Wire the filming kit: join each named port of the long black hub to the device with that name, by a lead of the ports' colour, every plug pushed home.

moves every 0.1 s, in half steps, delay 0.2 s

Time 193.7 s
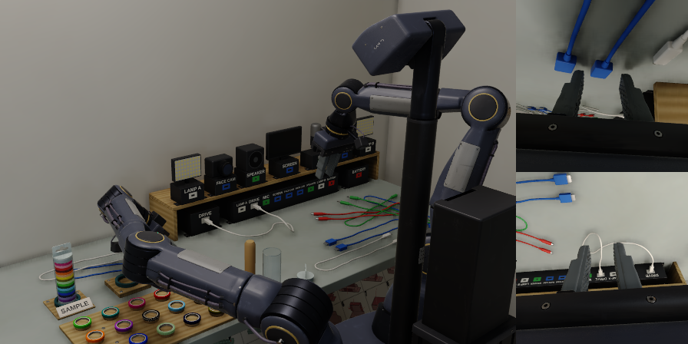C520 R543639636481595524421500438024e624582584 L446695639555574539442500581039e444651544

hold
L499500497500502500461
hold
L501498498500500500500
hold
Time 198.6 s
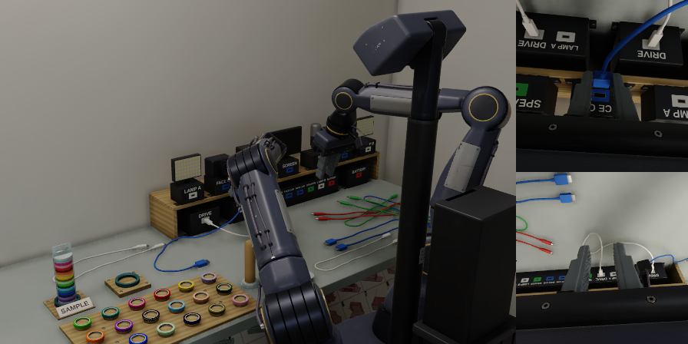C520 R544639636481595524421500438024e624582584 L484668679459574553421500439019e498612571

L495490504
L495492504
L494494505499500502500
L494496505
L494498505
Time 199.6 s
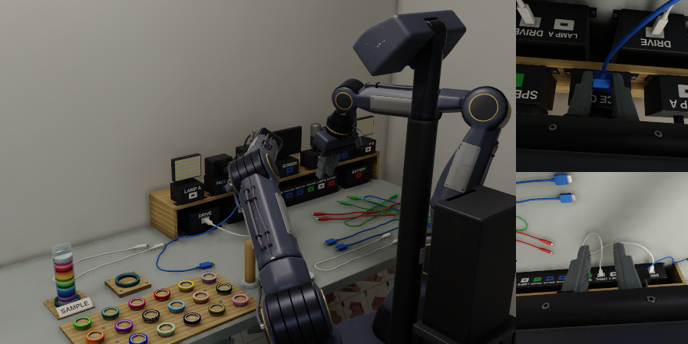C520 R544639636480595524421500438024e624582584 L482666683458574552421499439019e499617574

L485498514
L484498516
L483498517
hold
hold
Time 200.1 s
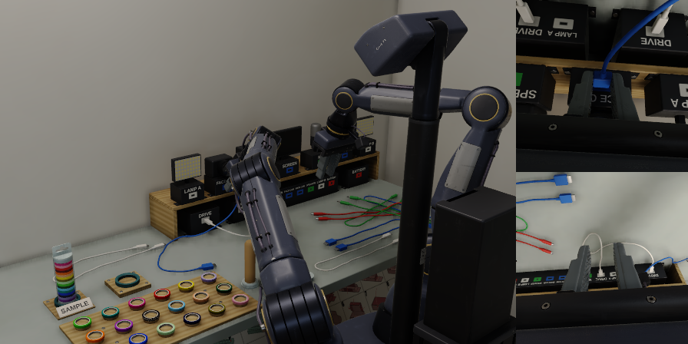C520 R544639636480595524421500438024e624582584 L481666684459575551421499438019e499620576

L493498507
L495498504
L498498499
L499496497
L501496496
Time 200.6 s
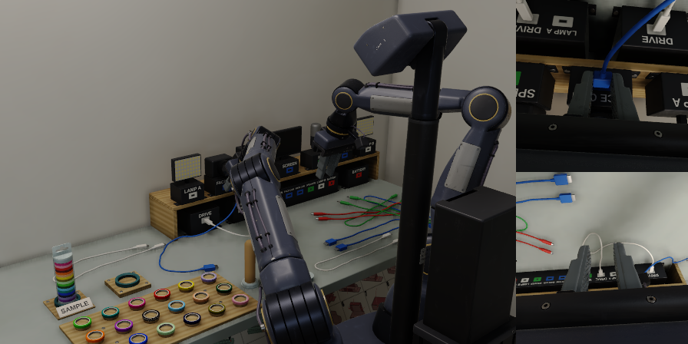C520 R544639636481595524421500438024e624582584 L481666684458575552421499439019e499618576

hold
hold
hold
hold
hold
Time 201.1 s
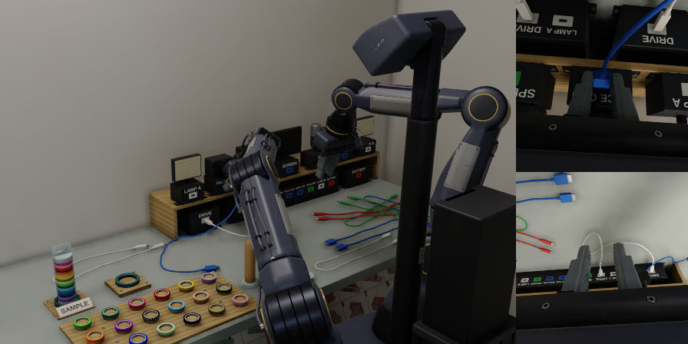C520 R544639636480595524421500438024e624582584 L481666684458574553421499439019e499618575

hold
hold
hold
hold
hold
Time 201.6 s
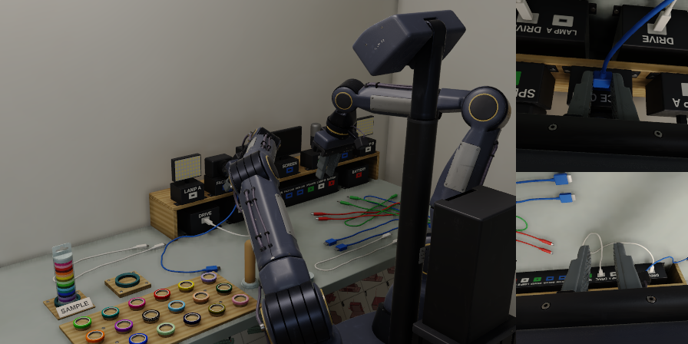C520 R544639636480595524421500438024e624582584 L481666684458574553421499439019e499618575

hold
hold
L501496496500500500513
hold
hold
hold
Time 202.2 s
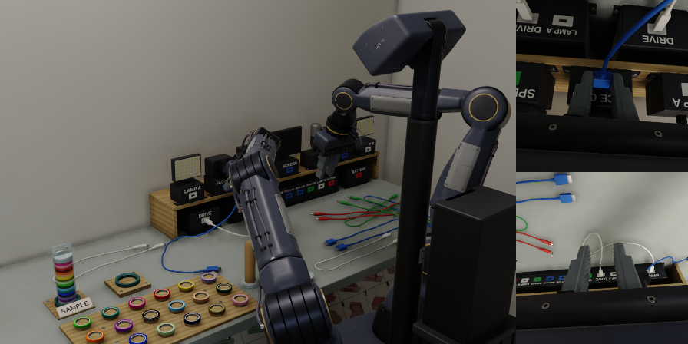C520 R544639636480595524421500438024e624582584 L481666684458574553421499439019e499618575

hold
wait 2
L504492491
L511480481
L519466465498504496500
L525458449493512493486
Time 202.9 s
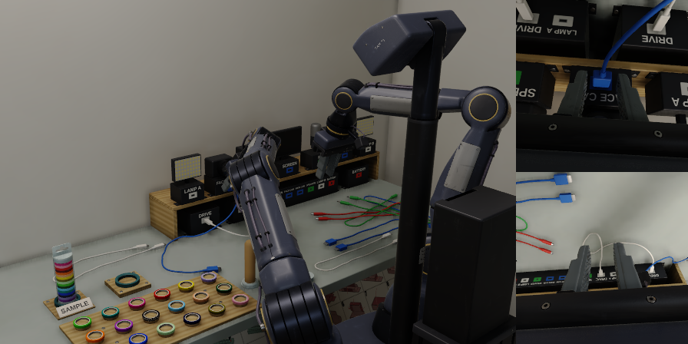C520 R544639636481595524421500438024e624582584 L481665683458574553421499439032e499615574

L517470436482524487500
L502490433470538484500
L487512438464546482500
L479524442459550482500e439534497
L475530444460554487500e448542505
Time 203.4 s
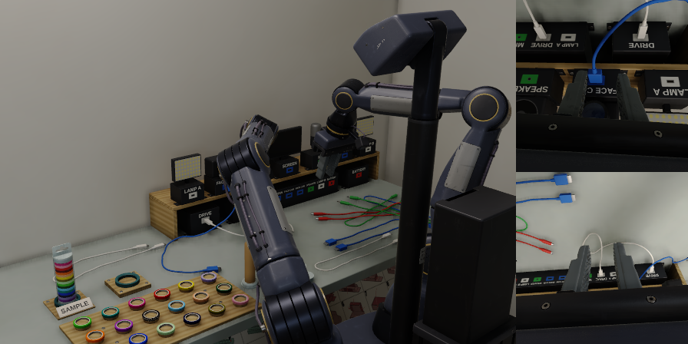C520 R544639636480595524421500438024e624582584 L485659670476585547410499456025e488608563

L475534441462558491500
L475534434471562497500
L473536430481566499500
L471534426490568500500
L472534425497568501500
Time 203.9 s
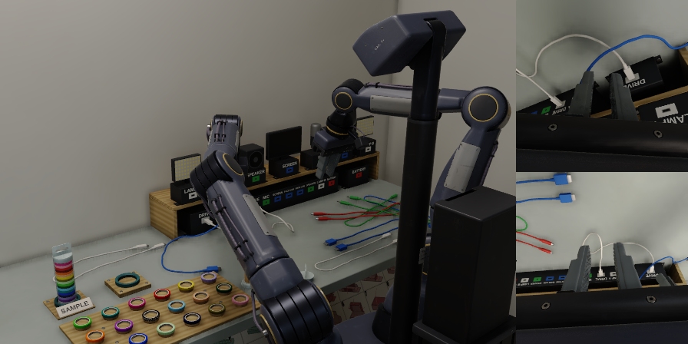C520 R544639636480595524421500438024e624582584 L478667655501597524400499506018e476614561

L474532426503566499500
L472534425505568496500
L471532426510568492500e433520432
L473530430515564486500e431532431
L473528430518560478500
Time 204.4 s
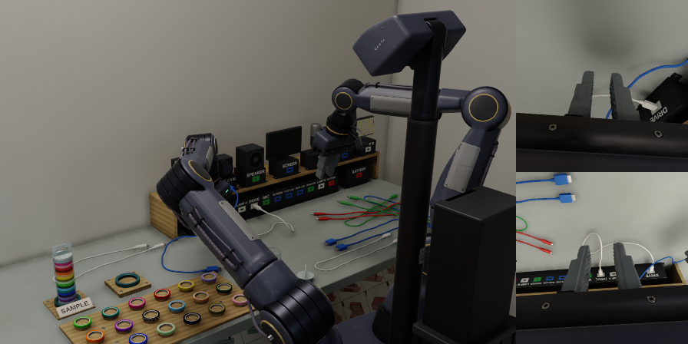C520 R543639636480595524421500438024e624582584 L471677635515597519422500563018e459615544

L473528433518558471500
L474524439516554470500
L478520448512548472500
L486516461508536478500
L491512472506526485500
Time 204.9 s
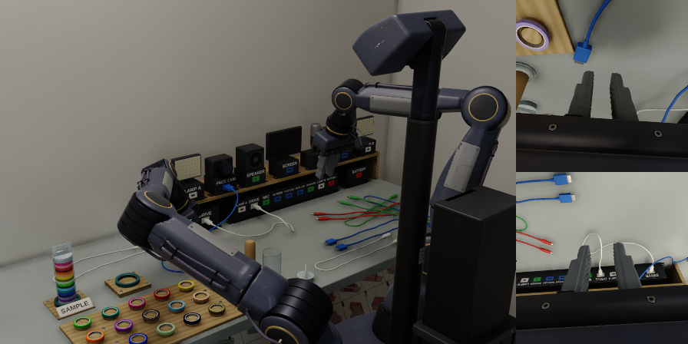C520 R543639636481595524421500438024e624582584 L464684619546587518464500593018e445628530

L496504485503512492500
L499500494499504497500
L501500498
hold
hold
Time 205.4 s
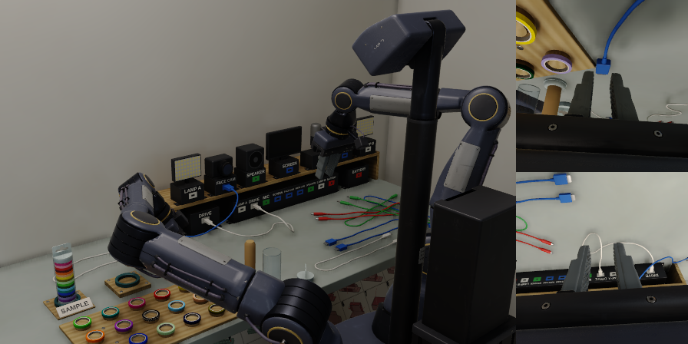C520 R543639636481595524421500438024e624582584 L462686614557582512479500598018e443633530

hold
hold
L503498499
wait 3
L506510502500502500500
L514524505
L520536506500504500500
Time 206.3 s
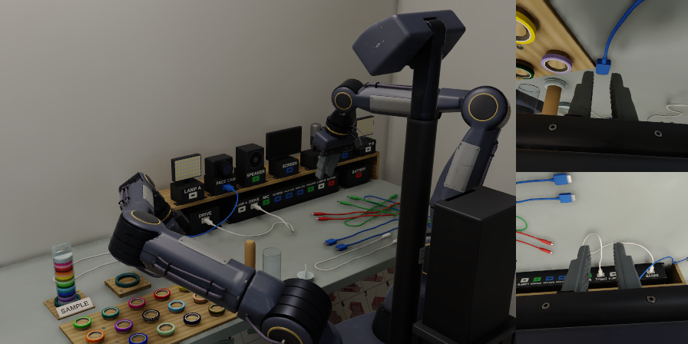C520 R543639636481595524421500438024e624582584 L462686614556582512479500598018e443633530

L521538505502504501500
L519536504
L513528502
L507514500
hold
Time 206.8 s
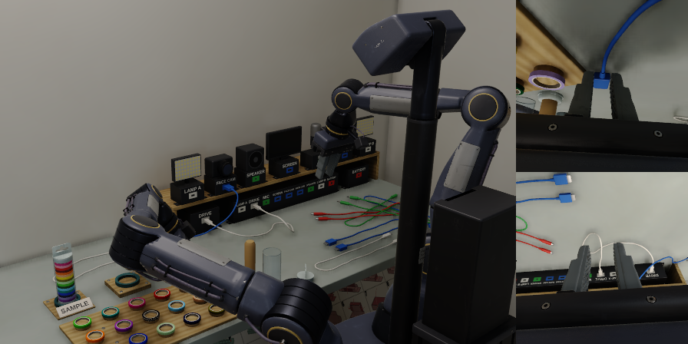C520 R543639636481595524421500438024e624582584 L466695615557582511481500598018e442637532

L501500498500500500482
hold
hold
hold
hold
hold
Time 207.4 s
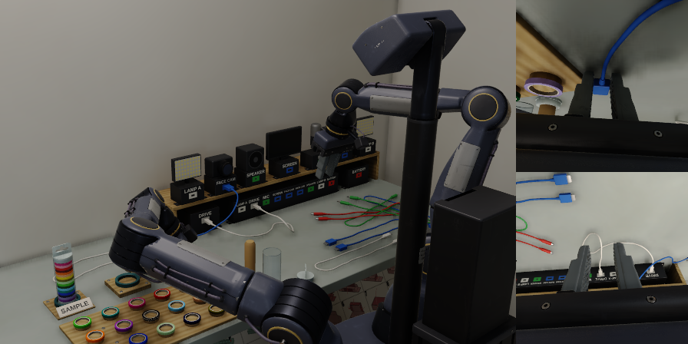C520 R543639636481595524421500438024e624582584 L467697615557582511481500598008e442637532

hold
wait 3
L510498507500496500500
L518496513500492500500e501502503
L525496517500490500500e502500504
L527496521500488500500e504498508
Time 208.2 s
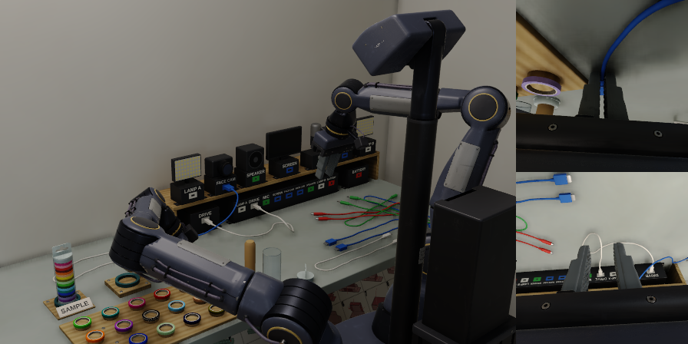C520 R543639636481595524421500438024e624582584 L468697617556582512479500598004e442637532

L532496527500484500500
L537498528500484500500
L537498528502484501500
L538498529502482501500
L536498529500482500500
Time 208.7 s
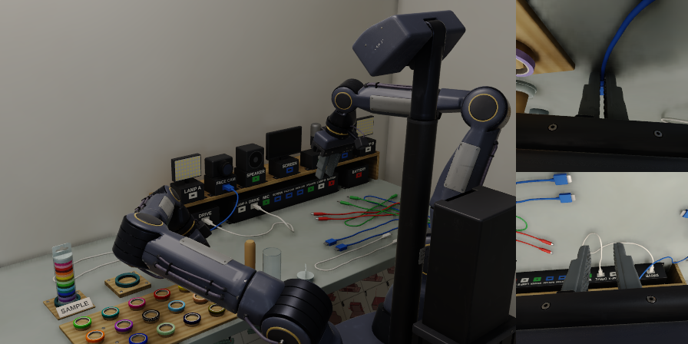C520 R543639636481595524421500438024e624582584 L477696624554582519466500594004e444636535

L537498528500484500500
L535498527500484500500
L530500523500486500500
L525500520500488500500
L520500514500490500500
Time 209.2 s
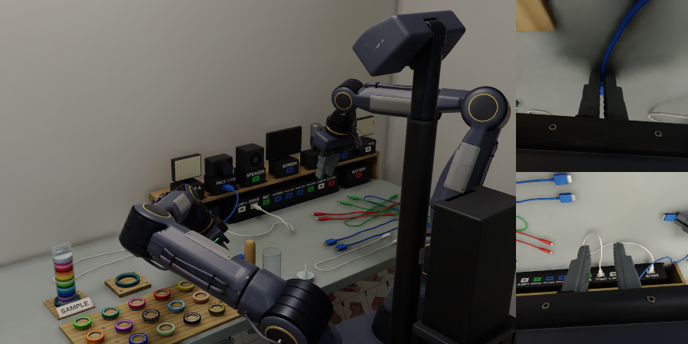C520 R543639636481595524421500438024e624582584 L485696631550582527453500588004e447632539

L512500508
hold
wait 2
L501498498502500501528
hold
hold
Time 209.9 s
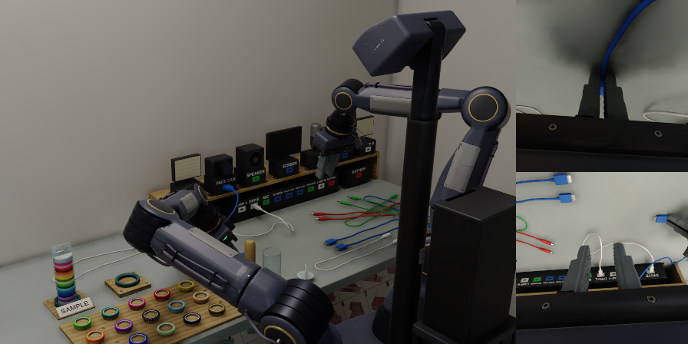C520 R543639636481595524421500438024e624582584 L488697633549582529449500586004e448632540

hold
hold
hold
R501498498500500500509 L501492498
L501478498
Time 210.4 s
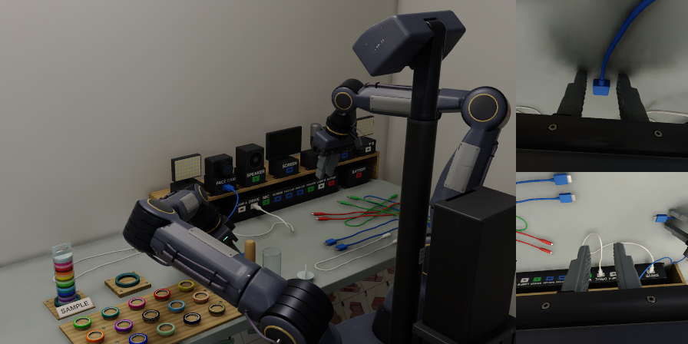C520 R543639636481595524421500438024e624582584 L488697633549582530449499586032e448631540

L501456496500498500500
L498434492500494500500e505470482
R495504497500504500500 L495416482499488502500
R484510499497512498500 L491408472498478503500
R464520499493524495500 L487404462497468505500
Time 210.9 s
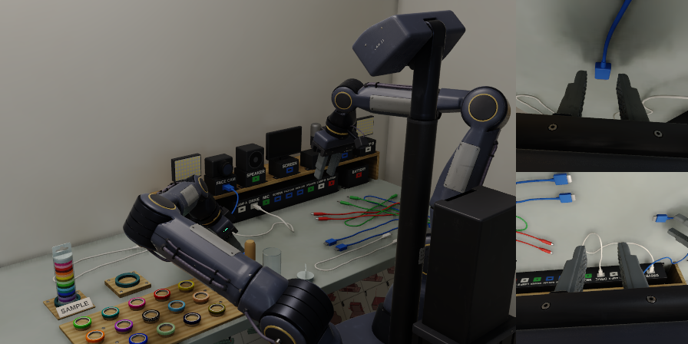C520 R543639636481595524421500439033e623582584 L488686632548582531446500584032e449624536

R441528498492540494500 L483402451495458504500
R419532497491552496500 L479402442495452504500
R400530497491562496500 L478402434492448504500
R393522496494566498500 L477414428491446506500
R391516495498568499500 L472430417491446503500
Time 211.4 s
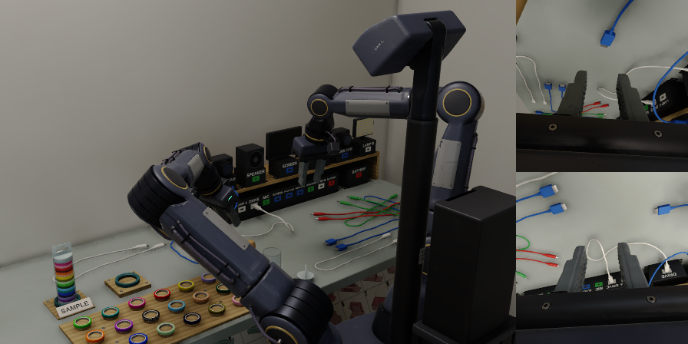C520 R529646636492597522405500467033e601580592 L483661621532585542420500561032e461601516

R399520495504568501500 L468450402491444503500
R412534493512566501500 L464474395491446503500
R430556495518566498500 L464488390489448502500
R447576495522564493500 L464496387490448500500
R456592496525564488500 L463496385491448499500
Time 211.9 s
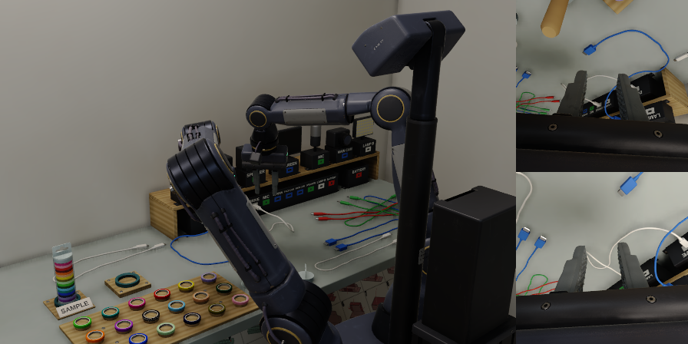C520 R502653635508596525404501527033e568586592 L475648597507589544401500515032e486584492

R462598495526564484500 L462494383491448499500
R469594496524558483500 L463486389490450498500e619488483
R472590495520554482500 L464478387490448498500
R479568495515542486500 L468472395490452498500
R485550497510530490500 L471470405491456496500
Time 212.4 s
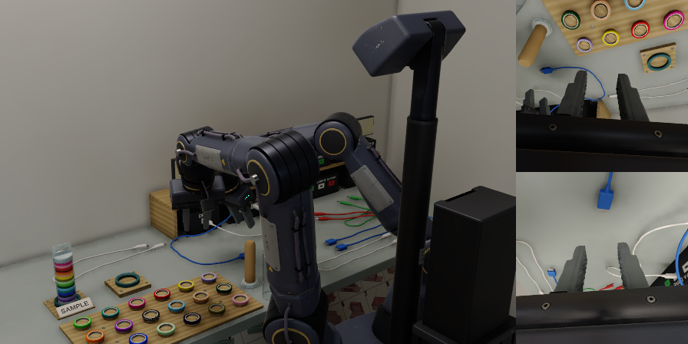C520 R491677634537587533433501575033e537606587 L464646567489593536405501468032e519580483

R491526499505516493500 L476472425492466497500
R498510499 L485478448494476498500
L493486468497486498500
L497494486498494499500
hold
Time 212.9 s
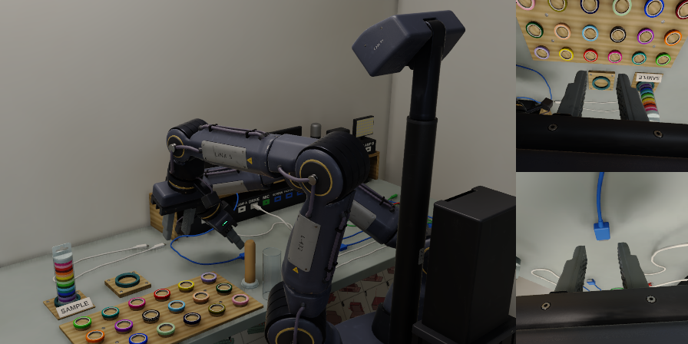C520 R488686633550582529449500586033e529617588 L458640547481595525420501440032e531580484

hold
hold
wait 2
R503498502 L504498501
hold
hold
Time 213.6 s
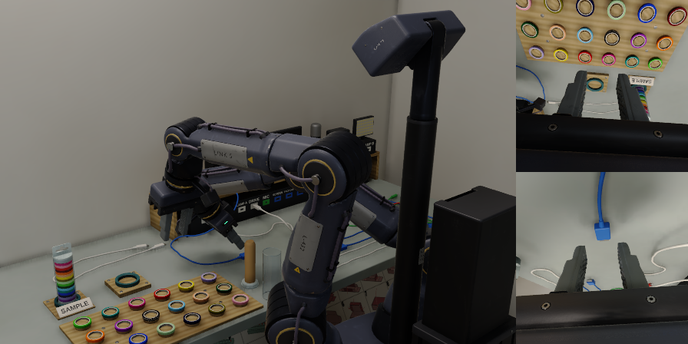C520 R488686633550582529449500586033e529617588 L458639546482595525421501439032e531580484

hold
R509508504
R517520507502498501500
R522532510502496501500
R523538513
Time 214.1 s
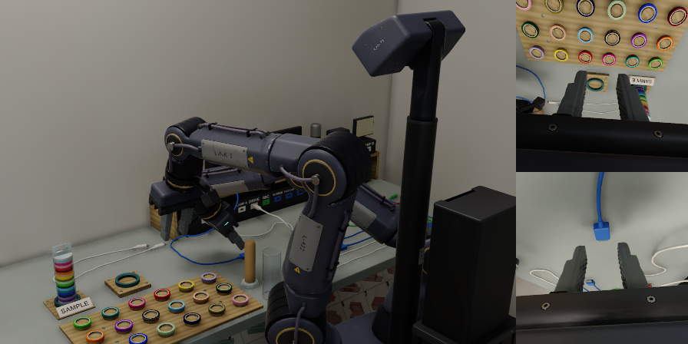C520 R490688635549582530448500586033e530616588 L458639547482595525421501439032e531580484

R519538511499498502500
R513530506
R504516501
hold
hold
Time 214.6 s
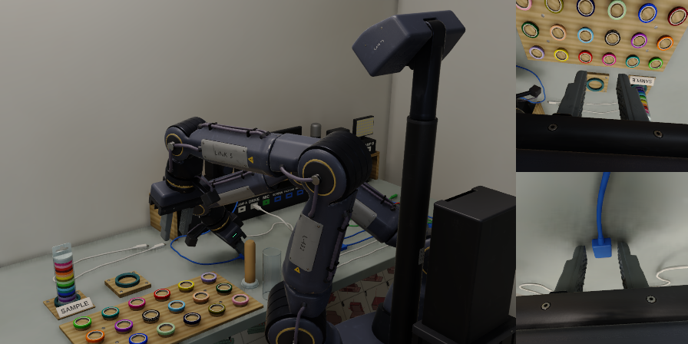C520 R493697637548582530447500585033e530616589 L458639547482595525421501439032e531580484

R502498501500500500466
hold
R503500499
hold
hold
hold
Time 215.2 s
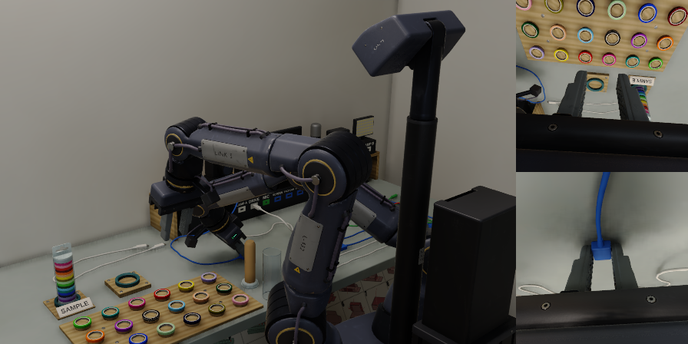C520 R493697637549582531447500585019e530616589 L458639547482595525421501439032e531580484

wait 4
R503484499
R505466503499498502500
R511440515496488509500
R521426529490478515500
R534420550481464524500
R544430567473452528500
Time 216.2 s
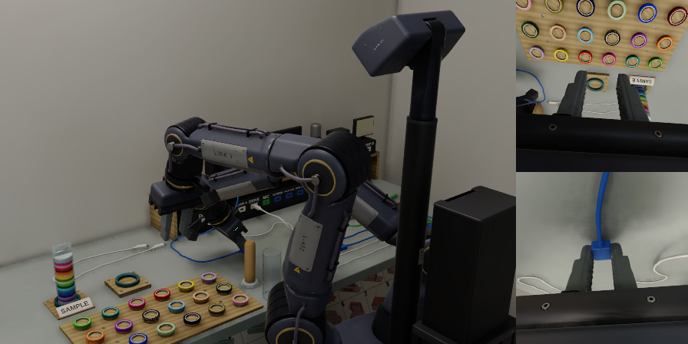C520 R494688639543584531442500581018e537607590 L458639547482595525421501439032e531580484

R554436584469442527500
R557450590472440519500
R559464597479438512500
R563478599488436506500
R564490600495436504500
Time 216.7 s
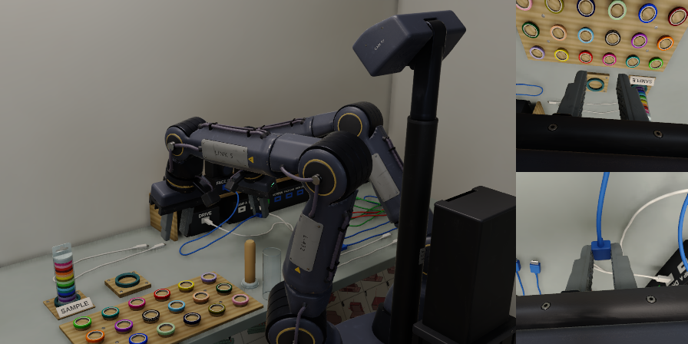C520 R507672659512597522411500546018e565594606 L458639547482595525421501439032e531580484

R564496600500438500500
R565502603506438499500
R563510599512438501500
R560522593522438503500
R558532589533438508500
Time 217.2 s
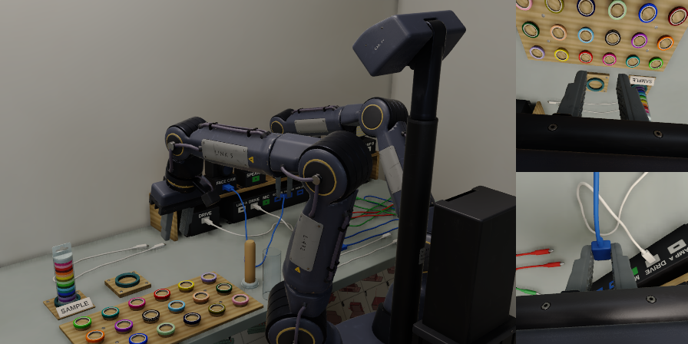C520 R523671685497597523400499492018e579596618 L458639547482595525421501439032e531580484

R548540582539444515500
R537548577538452519500
R514552571529464518500
R494552564521476512500
R481542548510488507500
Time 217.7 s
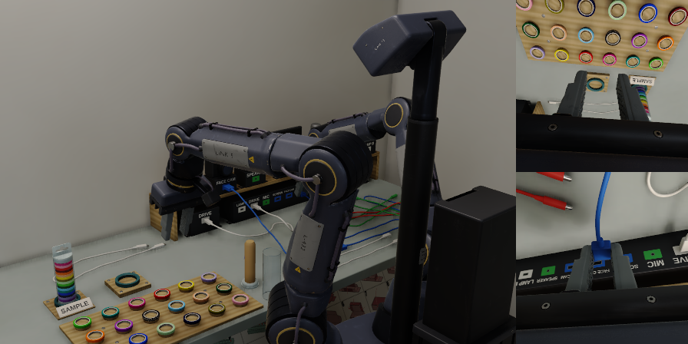C520 R536681708472586543416500445018e595600626 L458639547482595525421501439032e531580484

R481526528
R486512513
hold
hold
hold
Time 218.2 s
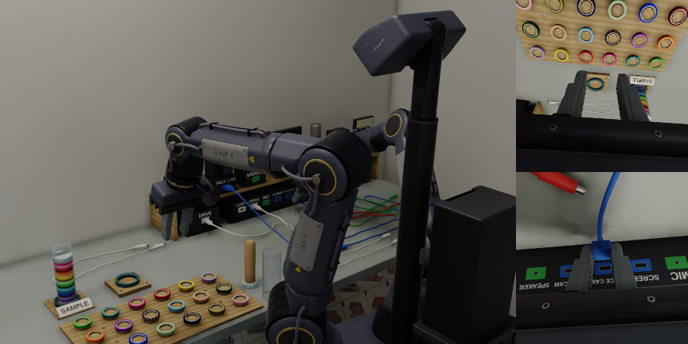C520 R532690718464582545421500439018e594608633 L458639547481595525421500439032e531580484

hold
R499498497
R498498496
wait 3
R498496499
R496494502
R495492507503498499500
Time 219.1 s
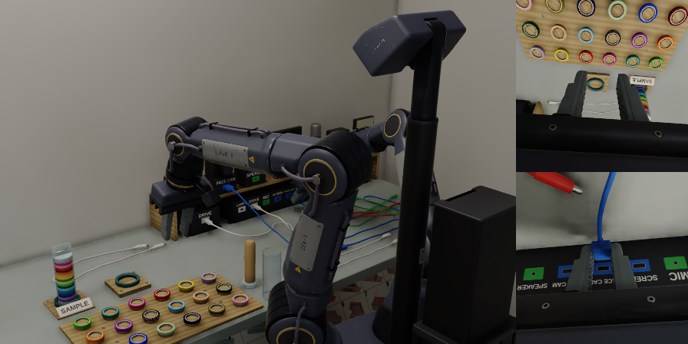C520 R532689717465582545421500439018e593608633 L458639547481595525421500439032e531580484

R495492507
R495494507502500501500
R494494508502500501500
R494496508
R493496507
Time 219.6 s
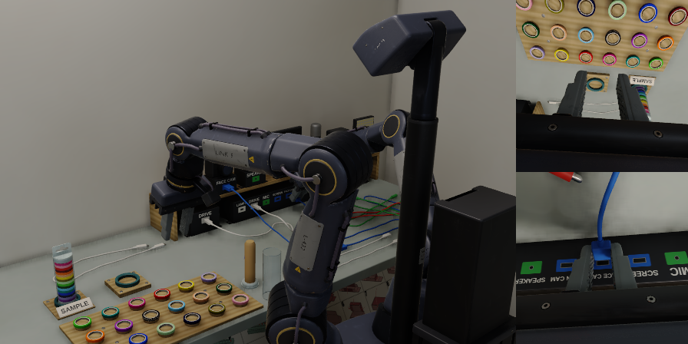C520 R531688719464581546421500438018e592609633 L458639547481595525421500439032e531580484

R493498507
R493498507
R493496507502500501500
R492496509
R490498510
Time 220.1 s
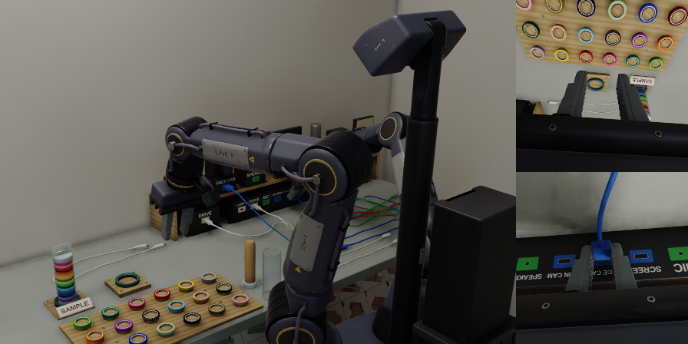C520 R529688721465581546421501438018e591610635 L458639547481595525421500439032e531580484

R488498514
R487498515
R488498514
R487498515
L499500502
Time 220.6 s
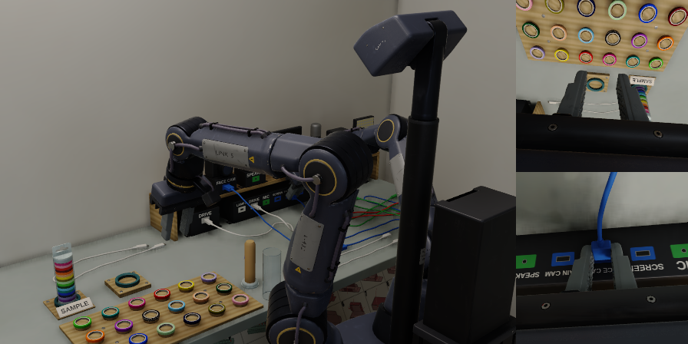C520 R528688723465582546421500439018e589612636 L458639546481595525421500439032e530580484

hold
hold
R490498510
R494498505
R497498501
R499498497
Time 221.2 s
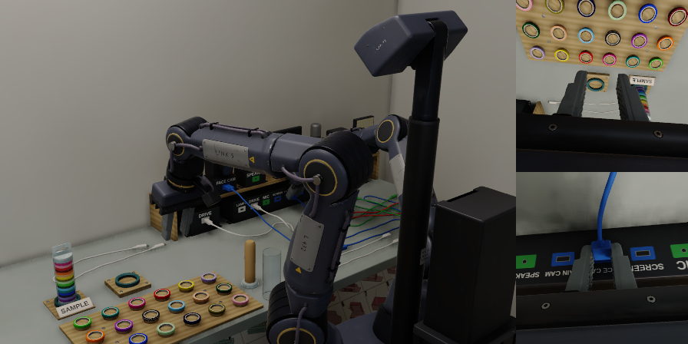C520 R528688723465582546421501439018e590612635 L458639547481595525421500439032e530580484

R501498496
hold
hold
R499498497500500500513
hold
hold
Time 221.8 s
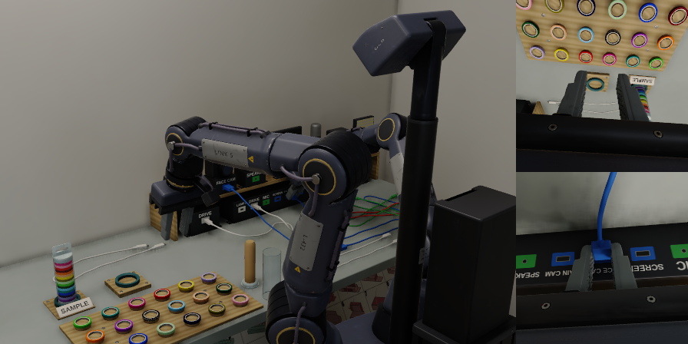C520 R528688723464581547421501439018e590611635 L458639547481595525421500439032e530580484

hold
hold
R501496498
R502494497 L500500500
R507486490 L498504510502504501500
